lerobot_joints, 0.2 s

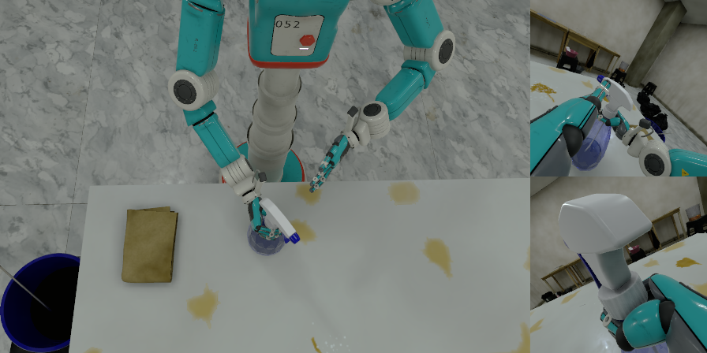R joints 32 20 -65 55 -117 -27 -115, 418 -23 165, 42 89 -15, 90 -43 1, 0, tips 12 22 79, 13 29 81, 4 24 76, -7 34 79, -18 49 71. L joints 7 46 -40 115 97 -13 26, 288 20 262, -7 -98 -17, -100 6 7, 18, tips 36 -69 49, 18 -93 66, 3 -101 67, -11 -96 64, -26 -81 56. Torso joints 472. Camera 593 -120 964, -35 7 -93, 4 100 6
{"right_j1.pos": 31.5, "right_j2.pos": 19.5, "right_j3.pos": -65.3, "right_j4.pos": 55.4, "right_j5.pos": -116.7, "right_j6.pos": -26.6, "right_j7.pos": -114.6, "right_grip.pos": 0, "right_thumb_x.pos": 11.8, "right_thumb_y.pos": 22.0, "right_thumb_z.pos": 78.8, "right_index_x.pos": 13.5, "right_index_y.pos": 29.1, "right_index_z.pos": 80.9, "right_middle_x.pos": 3.6, "right_middle_y.pos": 23.7, "right_middle_z.pos": 75.7, "right_ring_x.pos": -7.2, "right_ring_y.pos": 34.1, "right_ring_z.pos": 78.6, "right_little_x.pos": -17.5, "right_little_y.pos": 48.8, "right_little_z.pos": 71.3, "left_j1.pos": 7.5, "left_j2.pos": 45.9, "left_j3.pos": -40.1, "left_j4.pos": 114.7, "left_j5.pos": 97.5, "left_j6.pos": -12.7, "left_j7.pos": 25.8, "left_grip.pos": 29, "left_thumb_x.pos": 36.3, "left_thumb_y.pos": -68.8, "left_thumb_z.pos": 49.0, "left_index_x.pos": 17.7, "left_index_y.pos": -92.8, "left_index_z.pos": 66.4, "left_middle_x.pos": 3.0, "left_middle_y.pos": -100.9, "left_middle_z.pos": 67.1, "left_ring_x.pos": -11.4, "left_ring_y.pos": -95.5, "left_ring_z.pos": 64.3, "left_little_x.pos": -26.0, "left_little_y.pos": -81.3, "left_little_z.pos": 56.3, "t1.pos": 472.3}

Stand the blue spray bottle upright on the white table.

{"right_j1.pos": 31.5, "right_j2.pos": 19.5, "right_j3.pos": -65.3, "right_j4.pos": 55.5, "right_j5.pos": -116.6, "right_j6.pos": -26.5, "right_j7.pos": -114.7, "right_grip.pos": 0, "right_thumb_x.pos": 10.8, "right_thumb_y.pos": 19.0, "right_thumb_z.pos": 78.8, "right_index_x.pos": 13.5, "right_index_y.pos": 33.1, "right_index_z.pos": 80.9, "right_middle_x.pos": 3.6, "right_middle_y.pos": 28.7, "right_middle_z.pos": 75.7, "right_ring_x.pos": -7.2, "right_ring_y.pos": 38.1, "right_ring_z.pos": 78.6, "right_little_x.pos": -18.5, "right_little_y.pos": 52.9, "right_little_z.pos": 71.3, "left_j1.pos": 7.5, "left_j2.pos": 45.9, "left_j3.pos": -40.1, "left_j4.pos": 114.7, "left_j5.pos": 97.4, "left_j6.pos": -12.7, "left_j7.pos": 25.8, "left_grip.pos": 28, "left_thumb_x.pos": 36.3, "left_thumb_y.pos": -68.8, "left_thumb_z.pos": 49.0, "left_index_x.pos": 17.9, "left_index_y.pos": -94.2, "left_index_z.pos": 64.8, "left_middle_x.pos": 2.9, "left_middle_y.pos": -100.9, "left_middle_z.pos": 67.1, "left_ring_x.pos": -11.3, "left_ring_y.pos": -95.7, "left_ring_z.pos": 64.2, "left_little_x.pos": -26.2, "left_little_y.pos": -81.4, "left_little_z.pos": 55.3, "t1.pos": 472.3}
